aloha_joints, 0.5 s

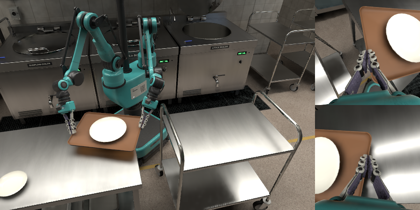R joints 77 25 144 27 70 -21, 257 -673 812, 49 -24 -84, -79 -52 -32, 3. L joints -41 46 129 28 61 -17, 516 -384 813, 9 -62 -78, -79 -52 32, 3. Torso joints 27. Camera 1221 -1054 1699, -52 60 -61, 75 66 0
[-0.715, 0.804, 2.246, 0.489, 1.071, -0.298, 0.02, 1.345, 0.437, 2.515, 0.476, 1.215, -0.358, 0.02, 0.027]

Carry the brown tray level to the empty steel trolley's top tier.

[-0.564, 0.650, 2.154, 0.533, 1.103, -0.375, 0.00, 1.159, 0.207, 2.346, 0.439, 1.173, -0.249, 0.00, 0.027]
